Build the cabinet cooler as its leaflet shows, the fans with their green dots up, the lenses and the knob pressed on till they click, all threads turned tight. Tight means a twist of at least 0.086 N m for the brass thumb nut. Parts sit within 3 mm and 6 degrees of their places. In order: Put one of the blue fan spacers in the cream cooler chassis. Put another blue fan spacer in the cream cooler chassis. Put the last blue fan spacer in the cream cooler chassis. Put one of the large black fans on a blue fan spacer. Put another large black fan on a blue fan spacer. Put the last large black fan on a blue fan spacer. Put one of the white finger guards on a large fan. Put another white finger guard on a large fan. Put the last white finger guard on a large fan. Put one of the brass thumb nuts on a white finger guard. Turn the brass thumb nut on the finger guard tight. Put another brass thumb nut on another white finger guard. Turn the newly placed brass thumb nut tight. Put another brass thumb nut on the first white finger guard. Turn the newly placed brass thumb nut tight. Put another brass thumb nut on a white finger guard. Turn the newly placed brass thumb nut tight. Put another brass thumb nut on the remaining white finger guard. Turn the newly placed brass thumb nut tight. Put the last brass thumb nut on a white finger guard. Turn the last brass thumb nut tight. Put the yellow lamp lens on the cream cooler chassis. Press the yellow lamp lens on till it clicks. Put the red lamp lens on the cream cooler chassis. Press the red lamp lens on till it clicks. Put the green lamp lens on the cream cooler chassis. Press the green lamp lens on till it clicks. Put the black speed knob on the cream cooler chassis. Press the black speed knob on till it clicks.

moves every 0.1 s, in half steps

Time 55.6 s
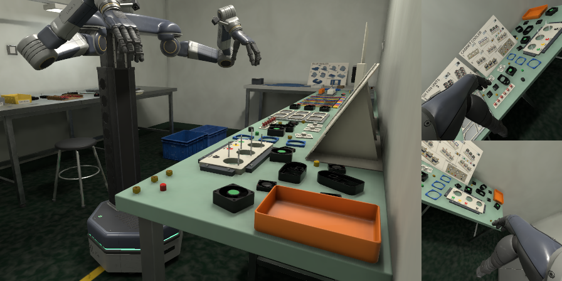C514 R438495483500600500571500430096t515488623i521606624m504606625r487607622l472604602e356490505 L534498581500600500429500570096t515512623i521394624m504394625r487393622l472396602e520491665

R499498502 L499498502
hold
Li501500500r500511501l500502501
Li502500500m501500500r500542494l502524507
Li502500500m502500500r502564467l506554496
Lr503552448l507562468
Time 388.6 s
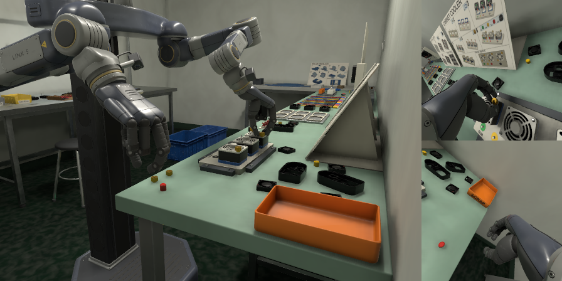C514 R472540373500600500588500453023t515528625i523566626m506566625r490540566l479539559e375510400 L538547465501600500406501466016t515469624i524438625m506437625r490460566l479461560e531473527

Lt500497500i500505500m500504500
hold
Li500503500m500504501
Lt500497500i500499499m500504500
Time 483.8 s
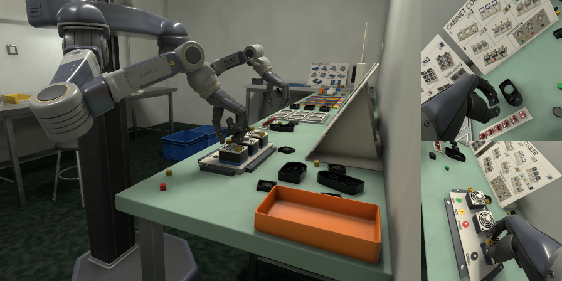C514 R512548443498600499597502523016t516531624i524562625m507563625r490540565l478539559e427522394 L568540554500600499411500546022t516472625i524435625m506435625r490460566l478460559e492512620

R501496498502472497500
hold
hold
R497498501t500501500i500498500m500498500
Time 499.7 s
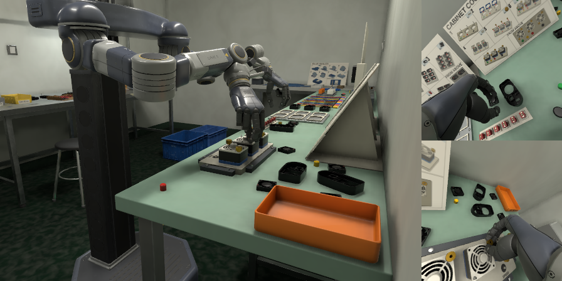C514 R528547445501600500528499404006t514535624i524555625m506558625r490543556l478541551e470505412 L568540554500600499411500547022t516472625i524435625m506435625r490460566l478460559e492512620

Rt503513496m500495498
hold
Rt503512496
Rt501506499i499497499m500498499
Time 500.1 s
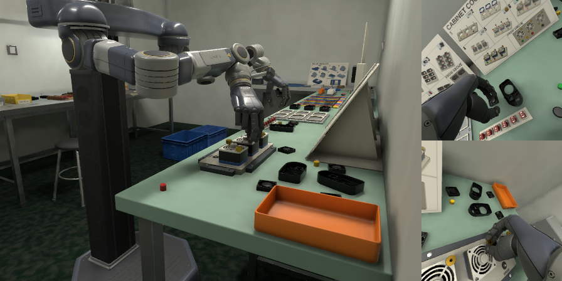C514 R528547445501600500525499403007t515535624i524555625m507558625r490543556l478541551e470504413 L568540554500600499411500547022t516472625i524435625m506435625r490460566l478460559e492512620

Rt499500500i500501500m499500500
Rt499498500i500502500m500502500
Rt500497500i500503500m500503500
Rt500497500i500503500m500503500
hold
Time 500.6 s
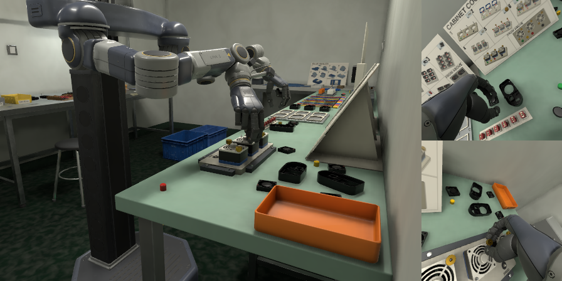C514 R528547445500600500526500403014t514532625i524559625m507562625r490543556l478541551e470504413 L568540554500600499411500546022t516472625i524435625m506435625r490460566l478460559e492512620

hold
Ri500502500r500499501l500499501
R498498499500468500500r500499502l500499504e482472473
R498498499500422500500i500502500r500498506l500499503e453458444
R495498497500396500500t501500500r500499504l501499506
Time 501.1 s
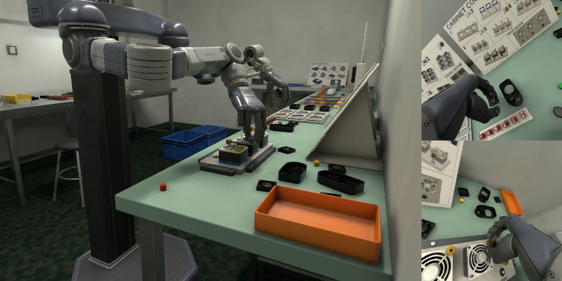C514 R528547445500600499551499414016t514531625i524561625m506562625r490541558l478540554e465499407 L568540554500600499411500546022t516472625i524435625m506435625r490460566l478460559e492512620

R495500497502390501500
R497498498500394500500r500500502l501499504
R497496501501398498500r500500502
R497498501501402498500r500500502e427502465
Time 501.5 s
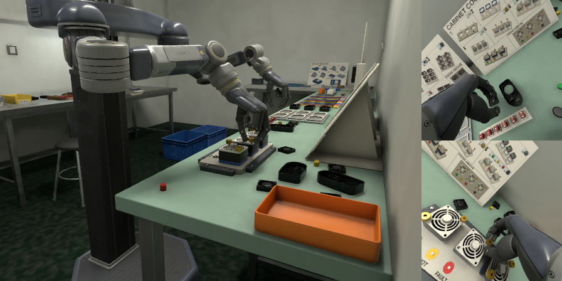C514 R527547445499600499597501478016t515531625i524562625m506562625r490541562l478539559e447500394 L568540554500600499411500546022t516472625i524435625m506435625r490460566l478460559e492512620

R498498499501410498500r500500502
R499496497501418498500r500500502
R499496497503420499500r500500502l500500501
R499498497503418499500r500500502
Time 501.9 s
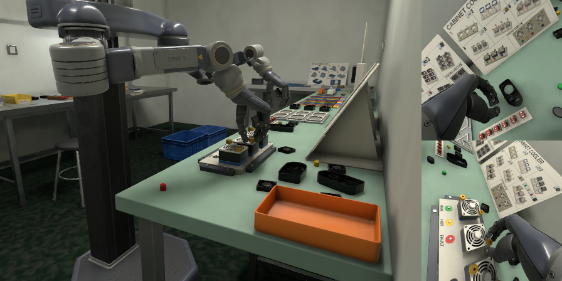C514 R527547445499600499591501541016t515531625i524562625m506562625r490540565l478539559e439502391 L568540554500600499411500546022t516472625i524435625m506435625r490460566l478460559e492512620

R499498497501418498500
R500498500500412500500
R500500500500406500500e560506529
R499500502500400500500
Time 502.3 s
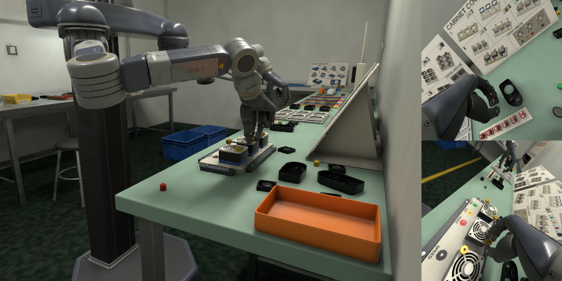C514 R528547445500600500546501589016t515531625i524562625m506562625r490540566l478539560e447506395 L568540554500600499411500546022t516472625i524435625m506435625r490460566l478460559e492512620

R498498499500394500500e587484550
R497500501500390500500e597466561
R500498500498390499500
R500498500498402499500
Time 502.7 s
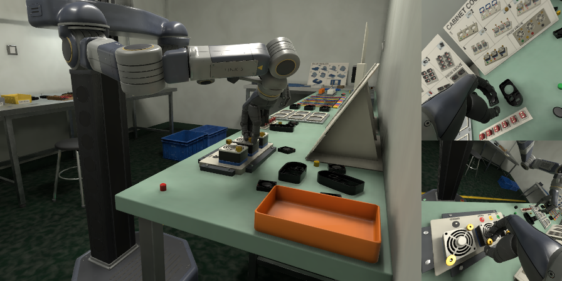C514 R528547445500600500466500594016t515531625i524562625m506562625r490540566l478539560e466501408 L568540554500600499411500546022t516472625i524435625m506435625r490460566l478460559e492512620

R497498501500416500500e564474570
R496498499497426501500e552464562
R497498498497454501500
R498498499498484499500e515486517
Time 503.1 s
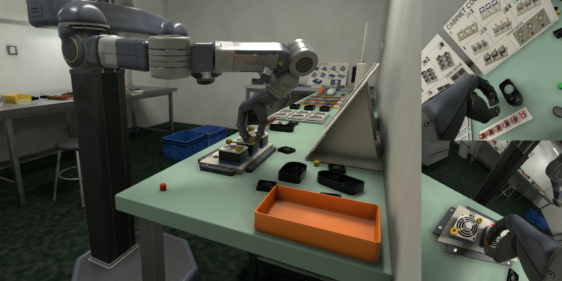C514 R528547445500600500424500565016t515531625i524562625m506562625r490540566l478539560e477495420 L568540554500600499411500546022t516472625i524435625m506435625r490460566l478460559e492512620

hold
R497500498
hold
hold
Rt500504500i499497500m500497500
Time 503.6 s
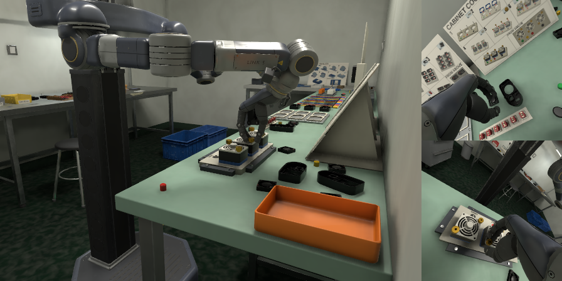C514 R528547445500600500423500564016t515531625i524562625m506562625r490540566l478539560e477494420 L568540554500600499411500547022t516472625i524435625m506435625r490460566l478460559e492512620

Rt500506500i499496500m500495500
Ri500496500m500495500
Rt500502500i500499500m500500499
Rt501506498i499498499m500498499r500500499l501500499
Rt501511496i499496498m500496498r500500497l501500497
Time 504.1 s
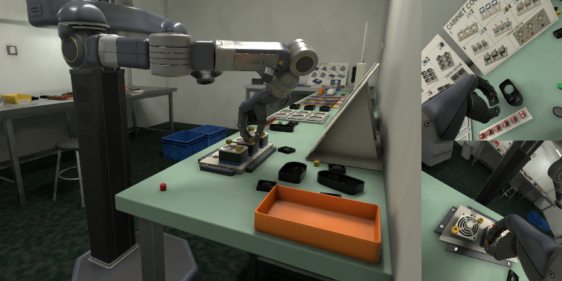C514 R528547445500600500423500564010t515535625i524560626m506560625r490540566l478539560e477494420 L568540554500600499411500546022t516472625i524435625m506435625r490460566l478460559e492512620

R497500501500504500500t501512496i499494498m499495498
R496500499500540500500t501513496i499493498m499493497r500500497
R496498499500584500500i499493498r500500497l501501497e447518432
R497498498500606500500t502513496i499493498
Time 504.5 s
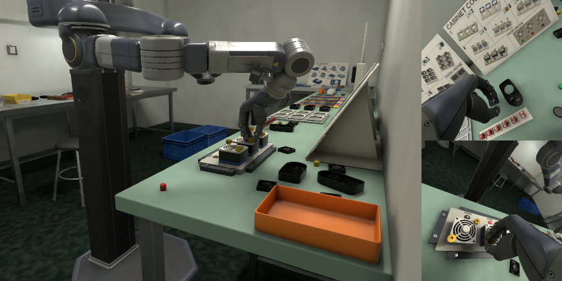C514 R528547445500600499447501585007t515536624i524559625m506558624r490540562l479539557e471496412 L568540554500600499411500546022t516472625i524435625m506435625r490460566l478460559e492512620

R496498499501610498500t502513495r500500497e411520418
R496498499501610498500r500501497l500500498
R496498499501610498500i498492497l500500498e405506438
R497498501501604498500
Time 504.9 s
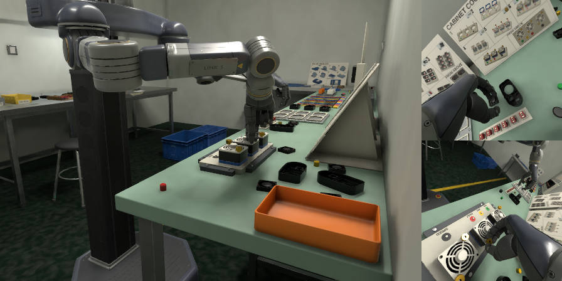C514 R528547444500600499528501596007t515536624i524559625m506558625r490541559l479540554e451499396 L568540554500600499411500547022t516472625i524435625m506435625r490460566l478460559e492512620

R497498501501598498500r500501498l500501498e433462464
R497498501502588497500e452436475
R497498501501576498500
R499498502500570500500r499501499l500501499
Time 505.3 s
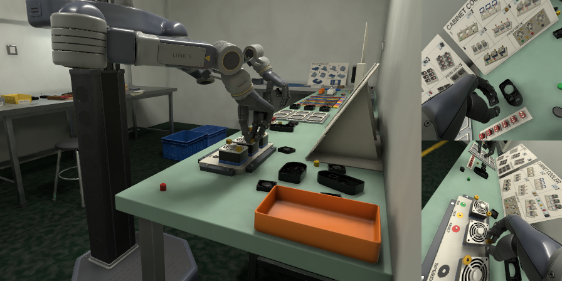C514 R527547445500600499577500563007t515536624i524559625m506557624r490542557l478541552e440488391 L568540554500600499411500546022t516472625i524435625m506435625r490460566l478460559e492512620

R499498502500566500500e505422511
R499498502501564498500
R499498502501566498500
R497498501501568498500e533466522
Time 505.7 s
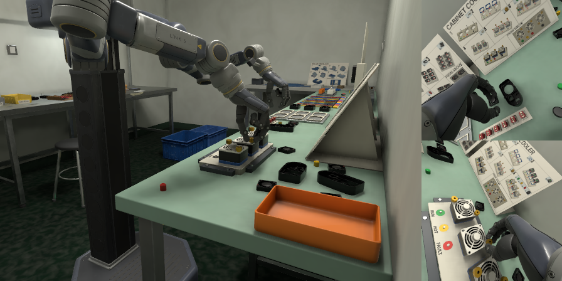C514 R527547445500600499599500512007t515536624i524558625m506557624r490543556l478542551e442474394 L568540554500600499411500546022t516472625i524435625m506435625r490460566l478460559e492512620

R499498502500576500500
R500498500500586500500e561492534
R500498500501596498500t501513496m500496499
R500498500500604500500e584504557
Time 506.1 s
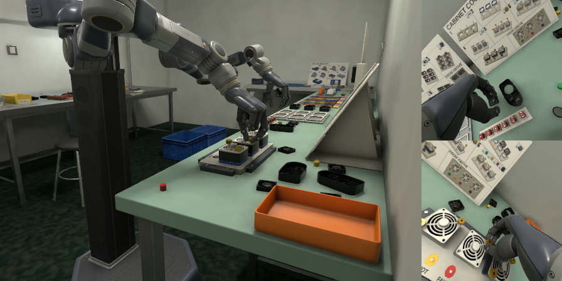C514 R527547445500600500587500451007t515536624i524558625m506557624r490543556l478542551e455471401 L568540554500600499411500546022t516472625i524435625m506435625r490460566l478460559e492512620

R500498500500608500500
R500498500500610500500e581518572
R498498499499586502500t501515495i499495498
R498498499499542502500
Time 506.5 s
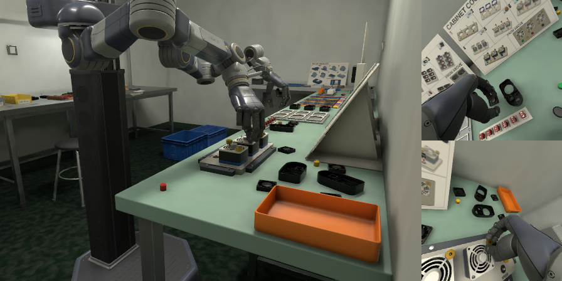C514 R528547445501600500531499405007t514535624i524557625m506557625r490543556l478542551e470474414 L568540554500600499411500546022t516472625i524435625m506435625r490460566l478460559e492512620

hold
hold
hold
Rt501507498i499497499m500498499
Rt500499500i500499500m500499500
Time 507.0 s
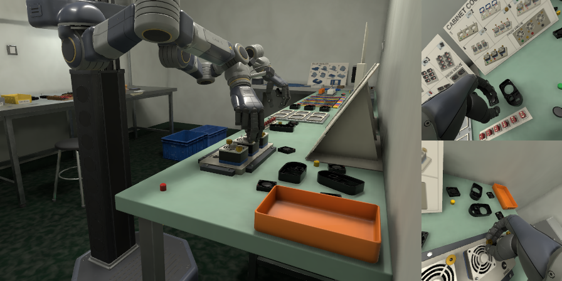C514 R528547445501600499526499403007t514536624i524558625m506558625r490543556l478542551e471475415 L568540554500600499411500546022t516472625i524435625m506435625r490460566l478460559e492512620

Rt500498500i500502500m500501500
Rt500498500i500503500m500503500
Rt500498500i500503500m500504500
hold
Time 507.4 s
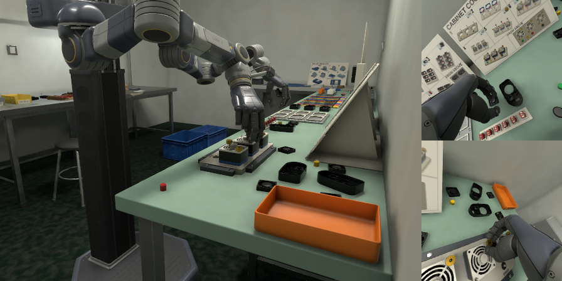C514 R528547445501600499526499403013t514532624i524561625m506560625r490543556l478542551e471475415 L568540554500600499411500546022t516472625i524435625m506435625r490460566l478460559e492512620

Ri500499500
Rt501499500i500500501m500501500r500499504l500500502
R496500499500476500500i500501500l500499503
R496500499500432500500i500502500m501501500r501497505l500499503e459482460
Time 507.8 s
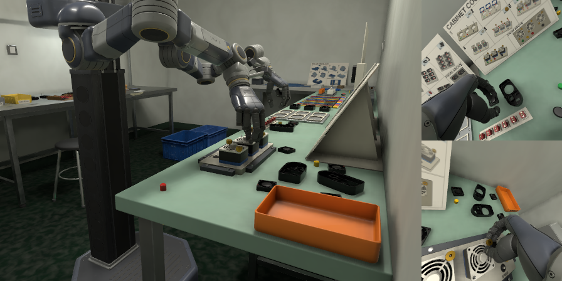C514 R528547445500600500540500408016t514531624i524561625m506562625r490541560l478541553e470474414 L568540554500600499411500546022t516472625i524435625m506435625r490460566l478460559e492512620

R497498498500402500500r500499505l501498505
R495498497500392500500r500499505e418488432
R497500498500392500500r500501503l501499504e415490440
R497500501500396500500r500500502
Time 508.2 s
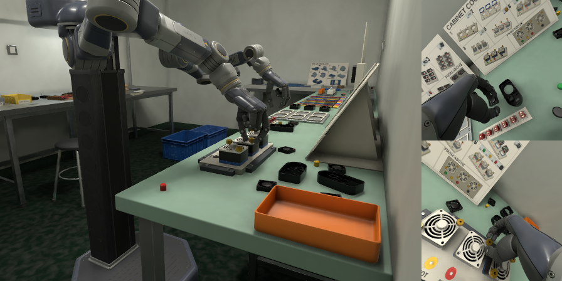C514 R528547445499600499594500465017t515531624i524562625m507563625r490540565l479539558e454471401 L568540554500600499411500547022t516472625i524435625m506435625r490460566l478460559e492512620

R497498501502404501500e433492464
R497498498503420499500r500500501l500500501
R499498497501434498500e465510481
R499498497501440498500
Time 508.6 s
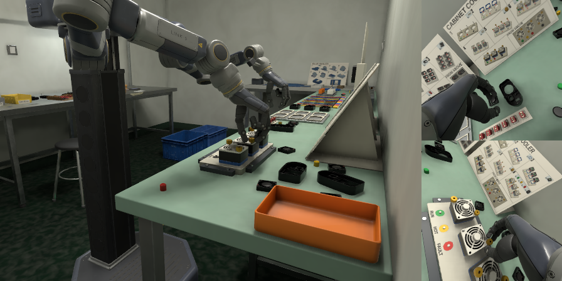C514 R527547445499600499597501523017t515531624i524562625m507563625r490540566l479539559e443471395 L568540554500600499411500546022t516472625i524435625m506435625r490460566l478460559e492512620

R499498497501440498500e484546482
R499498497501438498500e491556484
R498500499500436500500
R497500501500432500500
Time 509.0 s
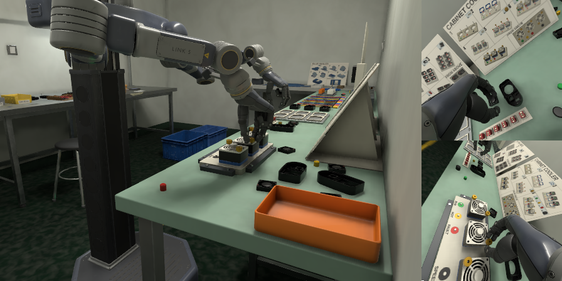C514 R528547445500600499576501565017t515531624i524562625m507563625r490540566l479539559e441483391 L568540554500600499411500546022t516472625i524435625m506435625r490460566l478460559e492512620

R497498501500420500500e533564508
R498500499500408500500
R500500500500400500500e575536539
R500500500498394499500
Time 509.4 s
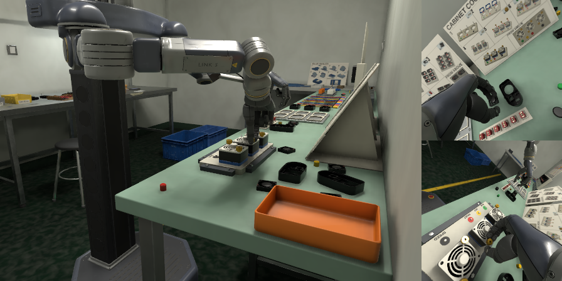C514 R528547444500600500516500599017t515531624i524562625m507563625r490540566l479539559e451495396 L568540554500600499411500546022t516472625i524435625m506435625r490460566l478460559e492512620

R500498500498390499500e598502569
R497500501497390501500
R499498502497390501500e594482593
R499498502497394501500
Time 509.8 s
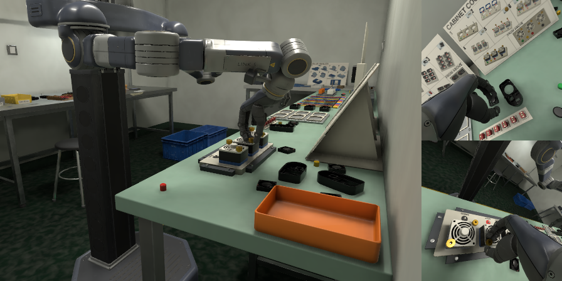C514 R528547445501600501446500584016t515531624i524562625m506562625r490540566l479539559e471494412 L568540554500600499411500546022t516472625i524435625m506435625r490460566l478460559e492512620

R498498499497432501500
R497498498497474501500
hold
Rt500503500i500498500m500496500
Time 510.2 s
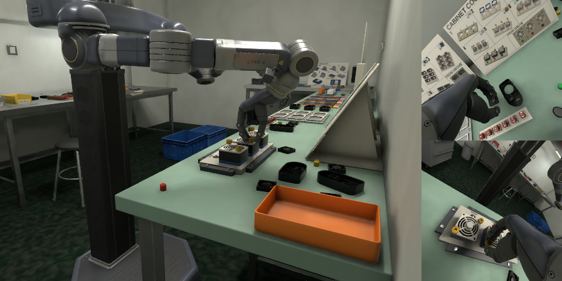C514 R528547445500600501422500563016t515531624i524562625m507563625r490540566l479539559e477493420 L568540554500600499411500546022t516472625i524435625m506435625r490460566l478460559e492512620

Rt500505500i500496500m500495500
Rm500495500
Rt501500500i500496500m500496500
Rt500503499i499500500m500498499
Rt501509497i499498499m499496497r500500498l500500498
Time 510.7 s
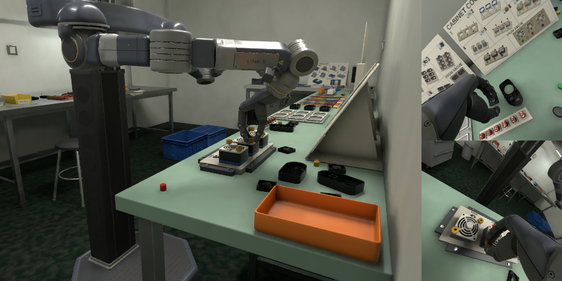C514 R528547445500600500423500563011t515533625i523559625m507559626r490540566l479539559e477493420 L568540554500600499411500546022t516472625i524435625m506435625r490460566l478460559e492512620

Rt501515495i499496498m499494496r500500497l501500497
Rt501515495i499495498m499493497
R497498501500506500500t501513496r500500497l501501497
R496498499500542500500i499495498r500500497e476502467
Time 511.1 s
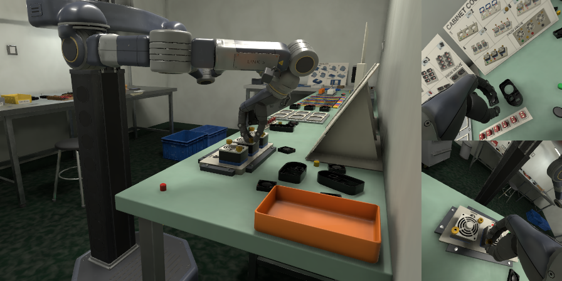C514 R528547445500600499427500568008t515535624i523559625m506558625r490540562l479540556e477493420 L568540554500600499411500546022t516472625i524435625m506435625r490460566l478460559e492512620

R496500499499584497500l500500498
R496500499501604498500r500500497l500500498e423512414
R496498499503610499500
R496498499501610498500r500501497l500501498e405508426
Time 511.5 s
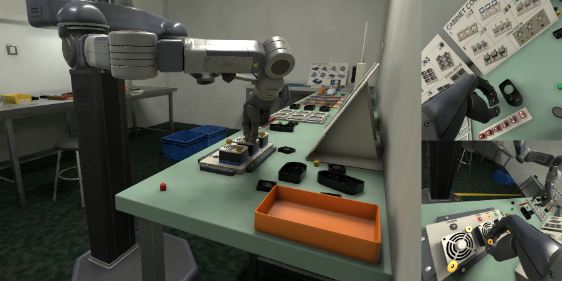C514 R528547445500600499496501600007t514536624i523558624m506557625r490540559l479540553e461495403 L568540554500600499411500547022t516472625i524435625m506435625r490460566l478460559e492512620

R498498499501610498500e405494438
R497498501501604498500
R497498501501598498500r500501498l500501498e438448470
R497498501501586498500e455422484
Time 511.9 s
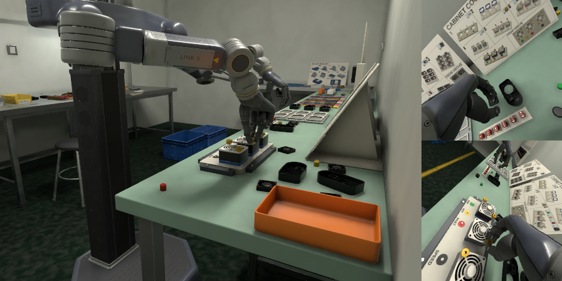C514 R528547445500600499567501574007t514536624i523558624m506557625r490542557l478541551e444489392 L567540554500600499411500547022t516472625i524435625m506435625r490460566l478460559e492512620

R498498499501572498500
R500498500501562498500r499501499
R500498500501558498500t501510497i499496499m500495498
R500498500501538498500t501508497i500497499m500496498
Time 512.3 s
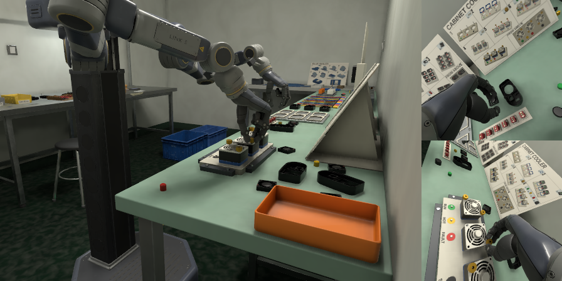C514 R527547445500600499593500538007t514536624i523559625m506557625r490542556l478542551e441471394 L568540554500600499411500546022t516472625i524435625m506435625r490460566l478460559e492512620

R500498500502516501500r500501500
R498498499502504501500
R498498499
hold
hold
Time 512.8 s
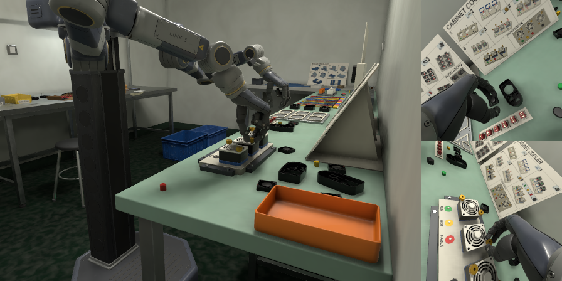C514 R528547445500600500594500534007t514536624i524558624m506557625r490543556l478542551e442469395 L568540554500600499411500547022t516472625i524435625m506435625r490460566l478460559e492512620

Rt502508498e501510496
Re498528489
Re496538488
R497498501500508500500e498528492
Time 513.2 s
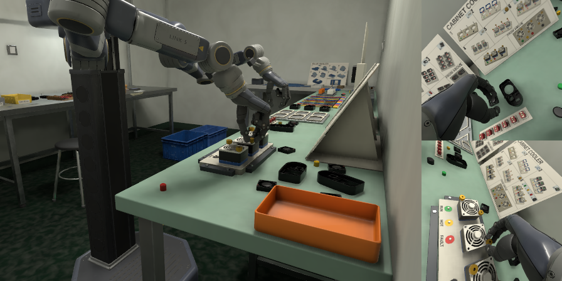C514 R528547445500600500594500534007t514535624i524558624m506557625r490543556l478542551e441474393 L568540554500600499411500546022t516472625i524435625m506435625r490460566l478460559e492512620

R497498501500532500500e508502503
R497500501500552500500
R499498502498560499500
R499498502500572500500
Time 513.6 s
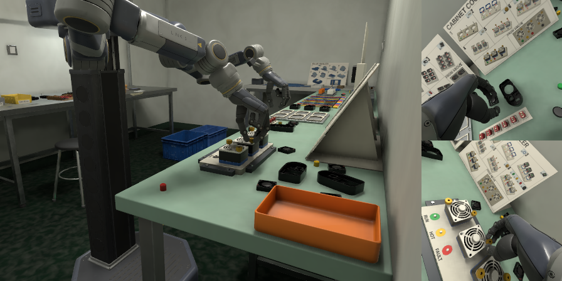C514 R527547445500600499600500502007t514536624i524558624m506557625r490543556l478542551e444472395 L568540554500600499411500546022t516472625i524435625m506435625r490460566l478460559e492512620

R499498502501584498500t501509497i499497499
R499498502500592500500t501511497i498496499m500495498e572496544
R500498500500602500500t502513496i498495499
R500498500500608500500e586508566
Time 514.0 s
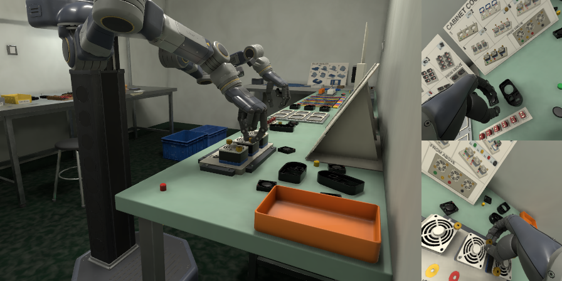C514 R528547445500600500584500446007t514536624i523558624m506557625r490543556l478542551e459472404 L568540554500600499411500546022t516472625i524435625m506435625r490460566l478460559e492512620

R500498500500610500500m500495498
R500498500499592502500e565520561
R497498501499550502500
hold
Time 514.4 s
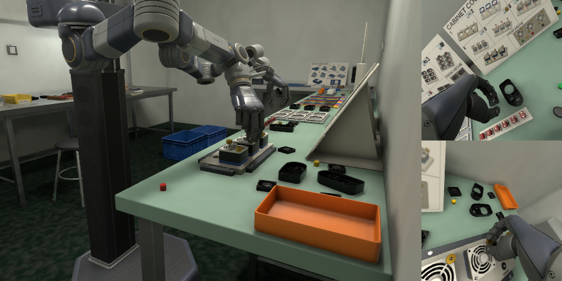C514 R528547445501600500526499403007t513536624i523557625m506557625r490543556l478542551e471475415 L568540554500600499411500546022t516472625i524435625m506435625r490460566l478460559e492512620

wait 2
Rt502508498i500497499m500496499
Rt500501500i500499500m500499500
Rt500499500i500501500m500501500
Rt500498500i499503500m500503500
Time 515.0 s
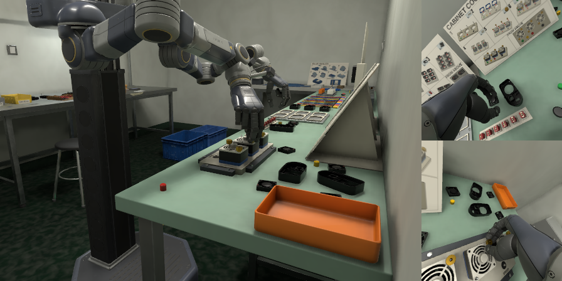C514 R528547445500600500526500403009t513534624i523558625m506558626r490543556l478542551e471475415 L568540554500600499411500546022t516472625i524435625m506435625r490460566l478460559e492512620

Rt500497500i499503500m500503500
Rm500503500
Ri500501500
Rt501499500r500499502l500499501
R498500499500484500500i501501500m500501500r500498506l501498505
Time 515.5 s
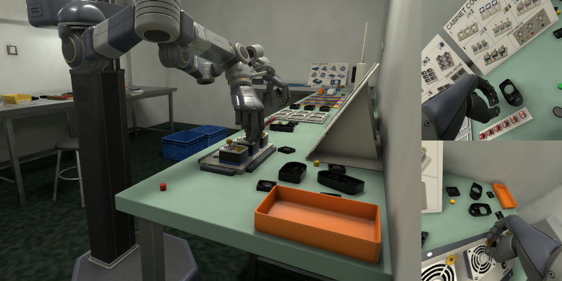C514 R528547445500600500526500403015t513532624i523561625m506562626r490543556l478542551e471475415 L568540554500600499411500546022t516472625i524435625m506435625r490460566l478460559e492512620

R498500499500440500500t502499500r500499504l500498504e466486468
R497498498500404500500r500497504l501499506
R495498497500392500500r500498504e421482434
R495498497500392500500l501500504
